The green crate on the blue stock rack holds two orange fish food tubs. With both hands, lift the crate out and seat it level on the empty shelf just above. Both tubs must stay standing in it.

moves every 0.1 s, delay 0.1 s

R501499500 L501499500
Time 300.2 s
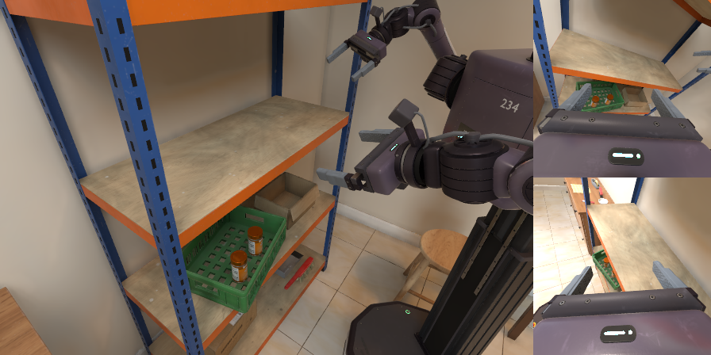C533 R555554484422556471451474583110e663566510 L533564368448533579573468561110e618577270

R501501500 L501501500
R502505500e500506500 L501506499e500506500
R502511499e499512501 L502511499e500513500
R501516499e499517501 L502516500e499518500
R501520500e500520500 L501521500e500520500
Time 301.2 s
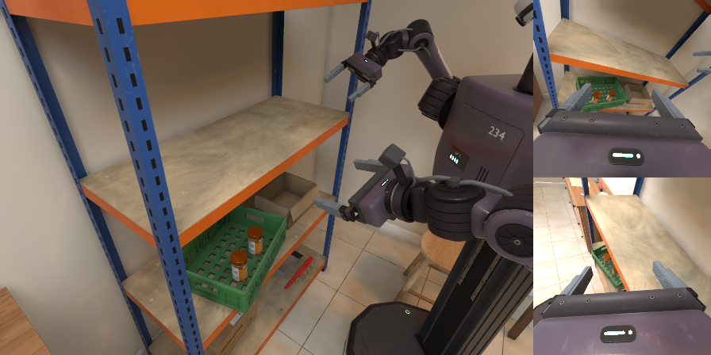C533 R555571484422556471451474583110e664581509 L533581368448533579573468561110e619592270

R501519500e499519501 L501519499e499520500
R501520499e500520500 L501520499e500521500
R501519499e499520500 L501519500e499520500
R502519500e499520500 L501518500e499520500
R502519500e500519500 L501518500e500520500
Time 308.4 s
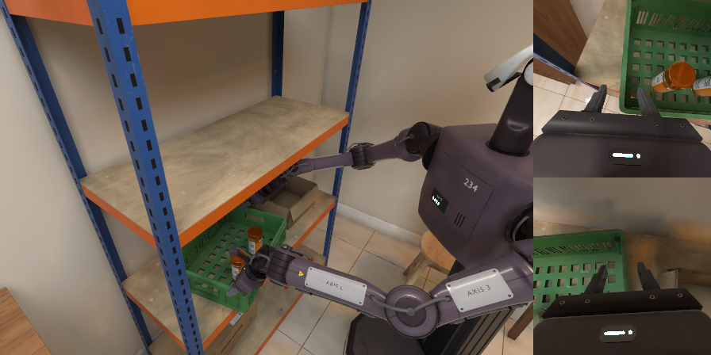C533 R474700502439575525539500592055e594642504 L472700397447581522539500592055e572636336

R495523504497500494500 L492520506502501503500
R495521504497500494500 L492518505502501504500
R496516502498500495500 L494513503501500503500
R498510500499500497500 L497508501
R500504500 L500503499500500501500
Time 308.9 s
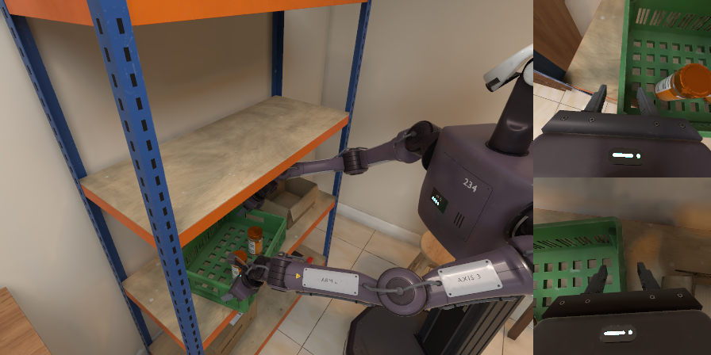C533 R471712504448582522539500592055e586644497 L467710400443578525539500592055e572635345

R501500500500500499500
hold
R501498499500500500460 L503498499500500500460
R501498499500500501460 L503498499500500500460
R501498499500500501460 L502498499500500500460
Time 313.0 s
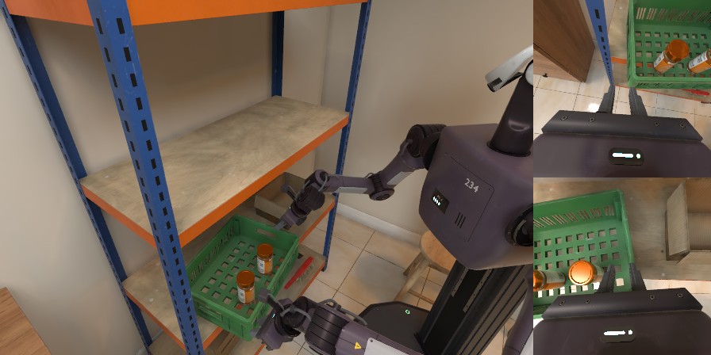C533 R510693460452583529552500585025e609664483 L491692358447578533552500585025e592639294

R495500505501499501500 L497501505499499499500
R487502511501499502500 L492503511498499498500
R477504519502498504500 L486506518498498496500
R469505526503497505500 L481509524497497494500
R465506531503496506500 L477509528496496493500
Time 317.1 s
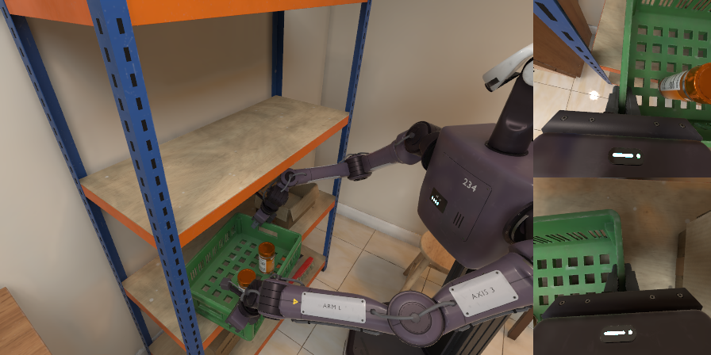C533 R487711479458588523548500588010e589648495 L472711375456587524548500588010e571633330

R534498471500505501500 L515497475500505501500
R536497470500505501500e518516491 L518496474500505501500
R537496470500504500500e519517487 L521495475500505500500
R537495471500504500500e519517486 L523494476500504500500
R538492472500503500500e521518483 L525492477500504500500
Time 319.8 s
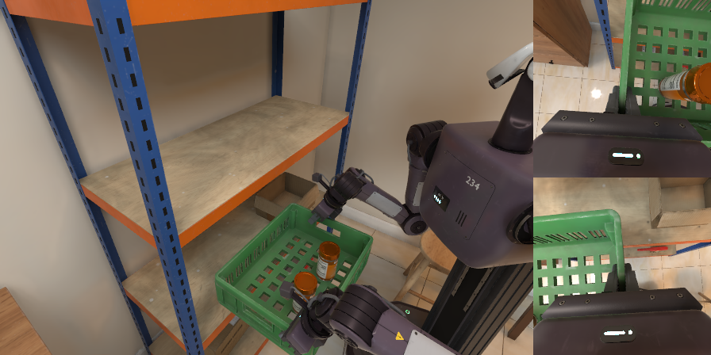C533 R538672444462588528559500581010e627671445 L509671344460587530559500581010e596625281

R501480500e498482500 L501480500e499482501
R501477500e497480499 L501476501e498479501
R501474501e496480496 L501473501e498478501
R502472501e496480502 L502472501e497478501
R502474500e497480504 L502474500e498478501
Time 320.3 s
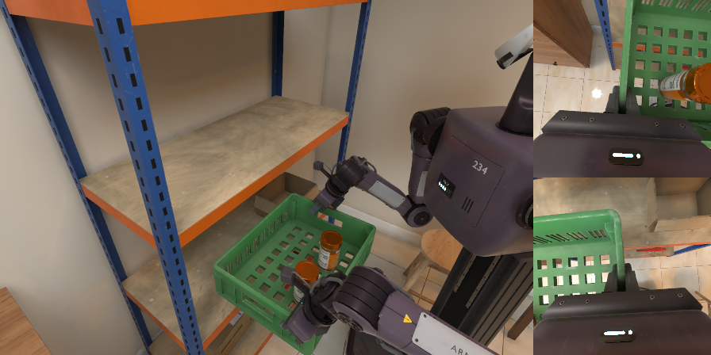C533 R538660444462588528559500581010e626660444 L509660344460587529559500581010e596614281

R501477500e498479499 L501476500e499479501
R501477500e497479499 L501476500e499478501
R502477500e498479499 L501476500e498478501
R502477500e498479499 L502477501e499478501
R502477501e497479498 L502477501e499478501
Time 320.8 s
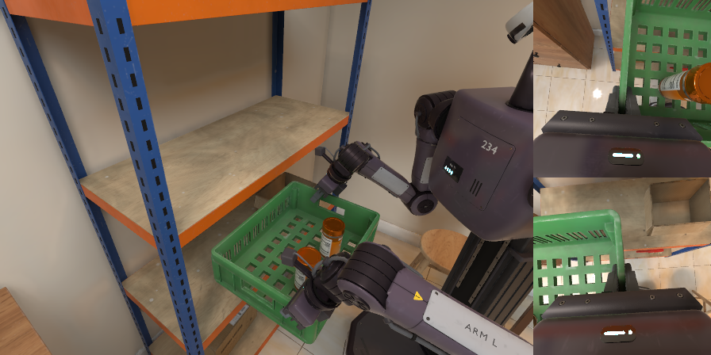C533 R538648444462588528559500581010e626648445 L509647344460587529559500581010e596602281

R501476501e497479499 L502476501e498478501
R501476500e497479501 L501475500e498478501
R502477500e497479497 L501477500e499479501
R502477500e498479497 L501477501e499479501
R502476500e497479499 L502476500e498478501
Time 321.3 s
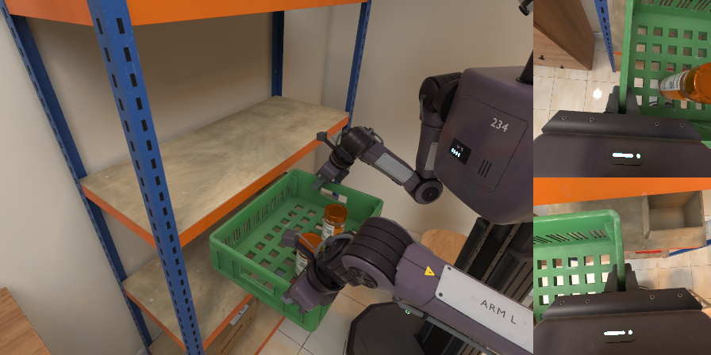C533 R538636444462588528559500581010e626636445 L509635344460587530559500581010e596590281

R501475500e497479500 L502474500e498477501
R501476501e497479499 L502475501e498478501
R502476501e497479500 L501475501e498478501
R502476500e497479500 L501476501e498478501
R502476500e497479498 L502476500e499478501
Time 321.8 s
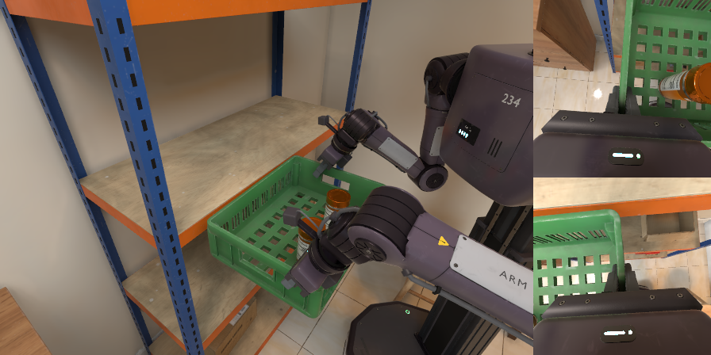C533 R538623444462588528559500581010e626624445 L509623344460587529559500581010e596577281

R502477500e497479496 L502477500e499479501
R502476500e497479498 L502476501e498478501
R502476501e497479500 L501475501e498477501
R501476501e497479500 L501475501e498478501
R501477501e497479496 L502477501e499479501
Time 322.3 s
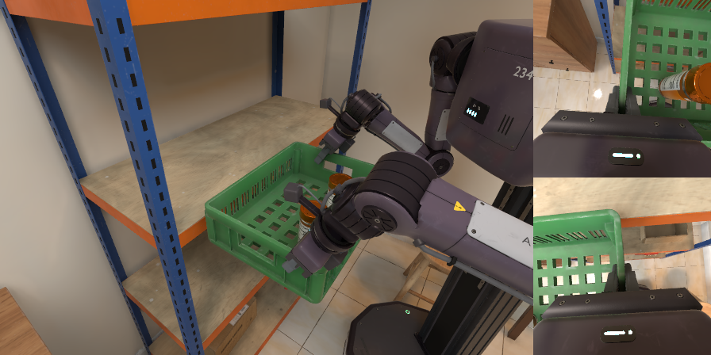C533 R538611444462588528559500581010e626612445 L509610344460587529559500581010e596565281

R502477500e497479496 L502477500e499479501
R502477500e497479498 L502476500e498479501
R502476500e497479498 L502476500e498478501
R502478501e497479496 L502478501e498478501
R502482501e499479498 L502481501e499480501
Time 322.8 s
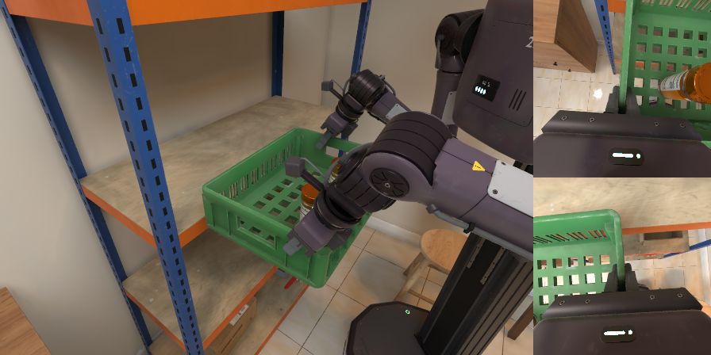C533 R538599444462588528559500581010e626599445 L509598344460587530559500581010e596553281

R502485500e499483501 L501484501e499484501
R502489500e497489501 L501488501e498489501
R501493501e497495500 L502492501
Re497499499
L502497500
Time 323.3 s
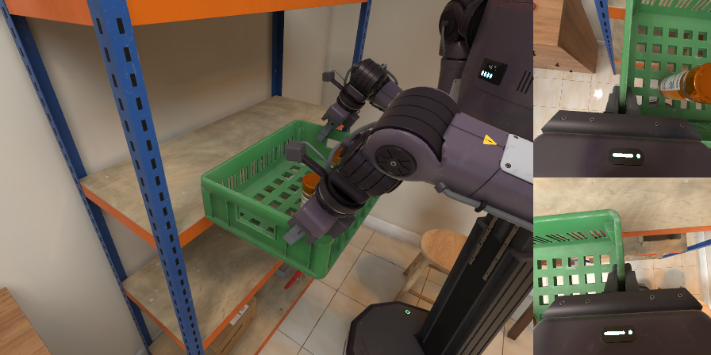C533 R538594444462588528559500581010e627591445 L509593344460587529559500581010e596545281

R502497500
hold
hold
R498497504 L498497504
R491498508500499500500 L493497507500499501500
R481498514 L486497513
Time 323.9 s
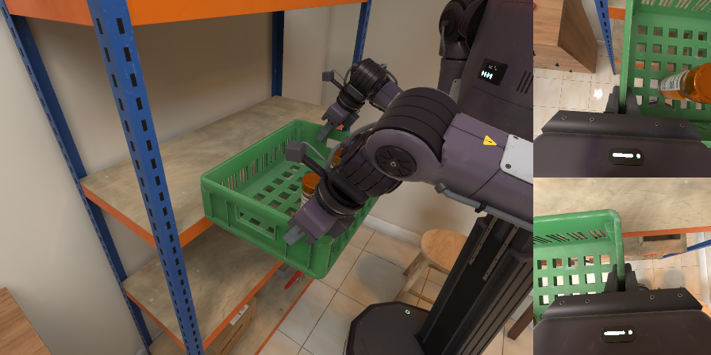C533 R537594444462588528559500581010e626592445 L509593344460587530559500581010e596546282

R473498520500498500500 L479497519500498501500
R466498526500498500500 L474498524500498501500
R463499529500497500500 L472498527500497501500
R462498530500497500500 L473497528500497501500
R463497530500497500500 L474496528500497501500
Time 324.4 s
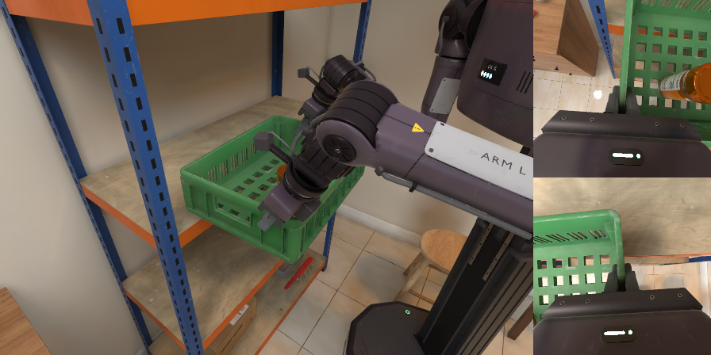C533 R521594456461588527556500583010e613591446 L496594354459587528556500583010e584546293

R464496531500497500500 L475496529500497501500
R464496532500497501500 L475497530500497501500
R464497532500497501500 L476497530500497501500
R465497532500496500500 L478497530500496501500
R468496531500497500500 L480497530500497501500
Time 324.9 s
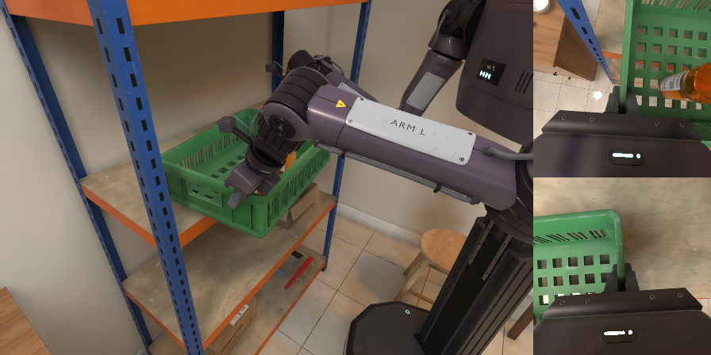C533 R499595473459588524551500586010e595587454 L480594371457587525551500586010e571542311

R473497528500497501500 L483498527501497501500
R480500521 L489501521
R486503514500498501500 L493504514500498501500
R493505507 L498506507
R498506502 L501508502
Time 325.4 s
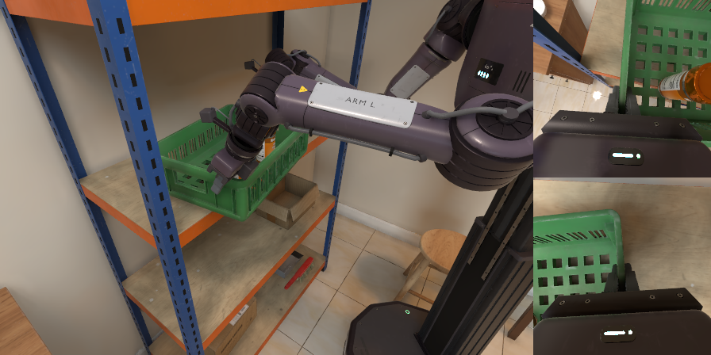C533 R485596487458588522547500588010e585580467 L471596384456587523547500588010e565538327

R502504499 L503505500
R503500498500500500500 L503500499500500501500
hold
hold
L502498499
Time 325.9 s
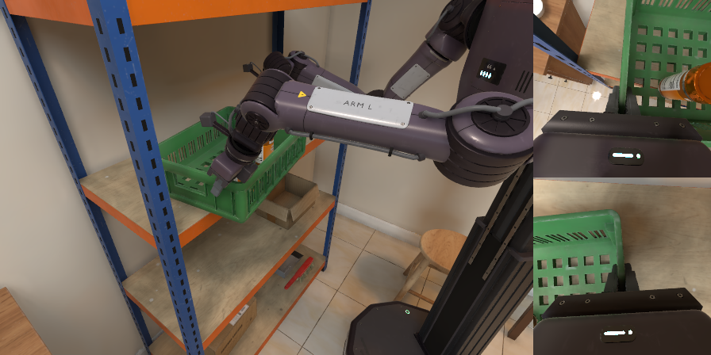C533 R483599489458588522546500589010e586580470 L470598385456587523546500589010e565538329

hold
hold
hold
L502499499500500500520
hold
hold
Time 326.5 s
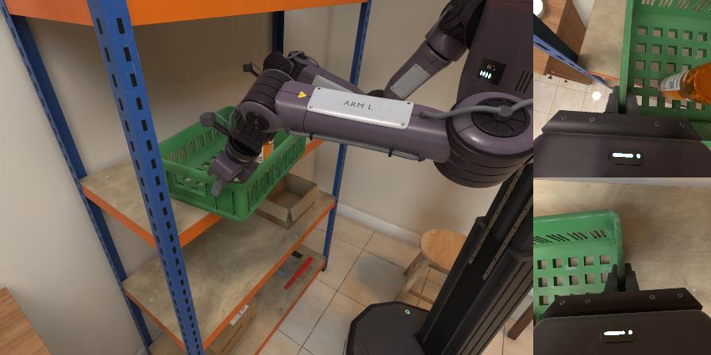C533 R483599489458588522546500589010e586580470 L470598385456587523546500589010e565538329

hold
hold
hold
L502499499500500500525
R502499499 L503496498
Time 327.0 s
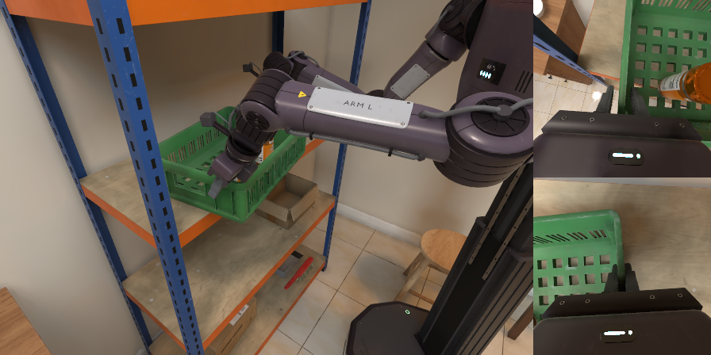C533 R483599489458588522546500589010e586580470 L470598385456587523546500589037e565538329

R502498499 L504490498
L507481496
L511472495501500501500
R500498501 L513469494
R498498504500501500500 L512472494
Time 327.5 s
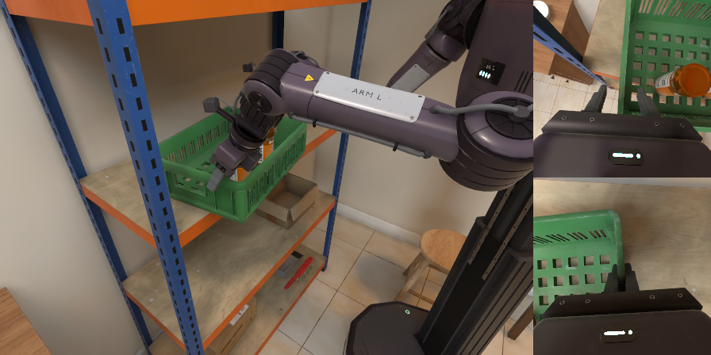C533 R483599489458588522546500589010e586580470 L473589384455586523546500589055e565537325

R491498513500504500500 L508479496
R483498522500508500500 L504488498500500501500
R479498528500510500500 L501494500
R478498529500509500500 L500497500
R483498523500507500500
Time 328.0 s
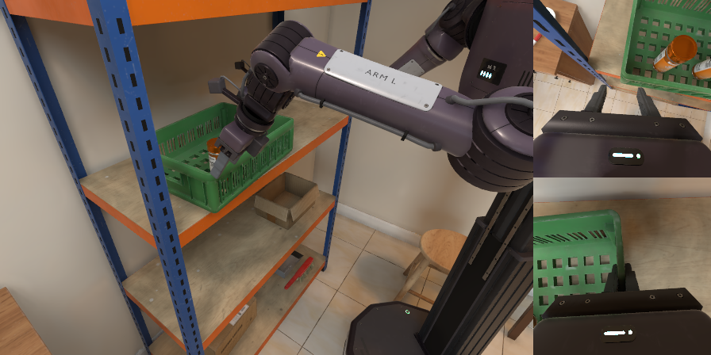C533 R474599499460588527556500583010e581573478 L475581383454586523546500589055e565535321

R490499514500505500520 L502498498
R497499505
hold
L502499500
hold
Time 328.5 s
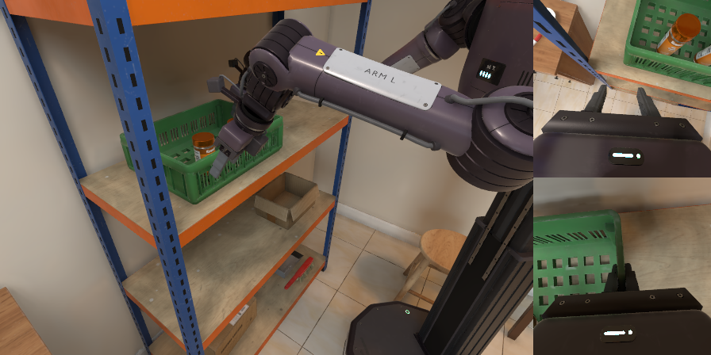C533 R470599505462588529560500580014e576567482 L475581383454586523546500589055e565534321

R502499499
R502498499500500500525
R503494498500500501500 L502499498
R504488496501500502500
R506480495503500504500
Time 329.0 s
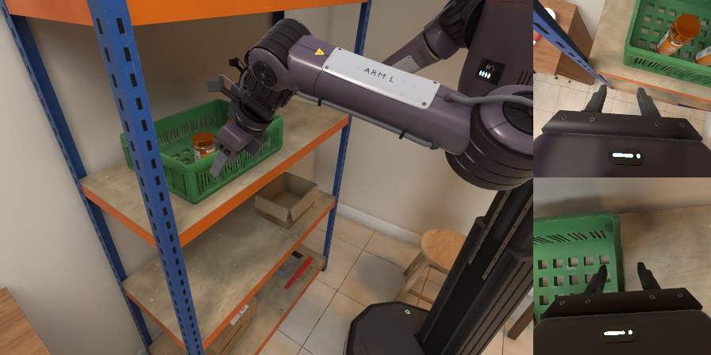C533 R470598505461587529560500580055e577568482 L475581383454586523546500589055e565534321

R508471494505500507500
R511468492506500507500
R513468490506500507500
R517471484505501507500
R523474477505502506500
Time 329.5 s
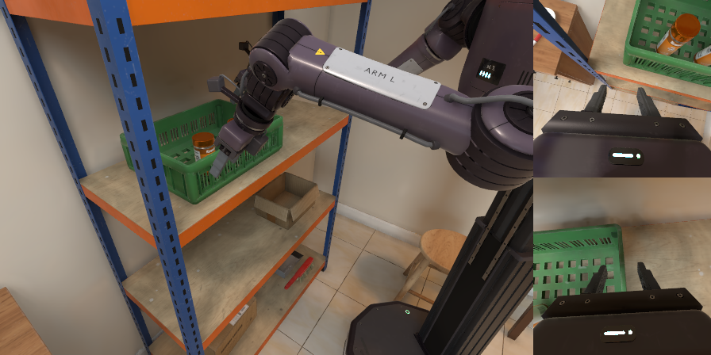C533 R475582501451579537561500580055e582571483 L475581383454586523546500589055e565534321

R527475472505502506500
R530476469505502506500
R529478471504502505500
R525480474503502504500e509505498
R519486481503502503500e505501502
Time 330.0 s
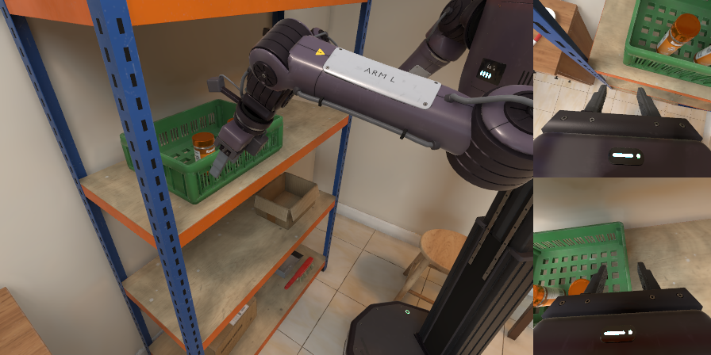C533 R490569486444569546564501577055e590578479 L475581383454586523546500589055e565534321

R512492489e501500502
R506495495e499499501
R502498498500500500500e497498501
Re497498501
hold
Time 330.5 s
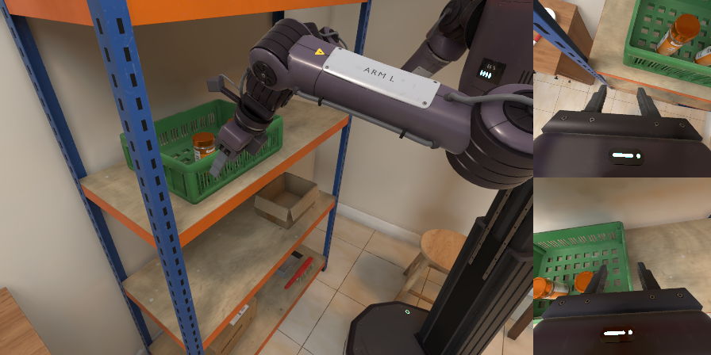C533 R493566482443567548565500576055e592579479 L475581383454586523546500589055e565534322

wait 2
R502498498
L503499498
R502499499
hold
R502499499
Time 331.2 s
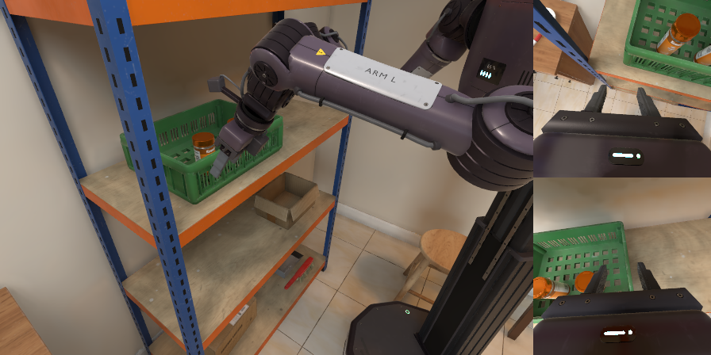C533 R494566482443567548565500576055e592579479 L475581383454586523546500589055e565534321

hold
hold
hold
hold
hold
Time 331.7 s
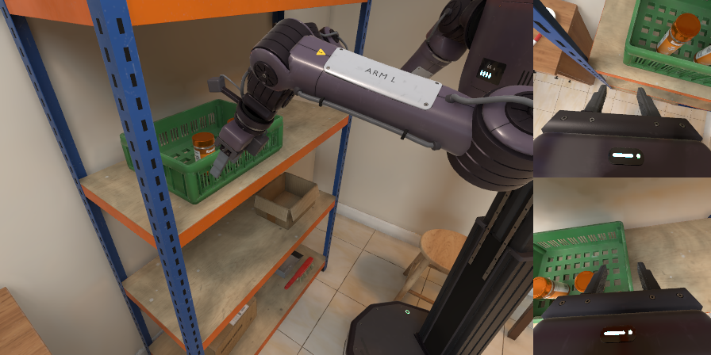C533 R494566482443567548565500576055e592579479 L475581383454586523546500589055e565534321

hold
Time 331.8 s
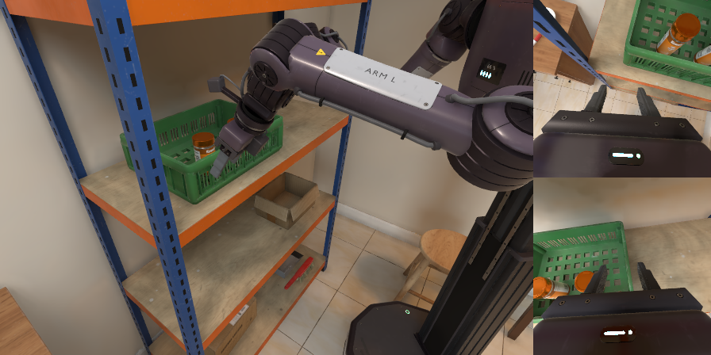C533 R494566482443567548565500576055e592579479 L475581383454586523546500589055e565534321

hold
hold
hold
hold
hold
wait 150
done
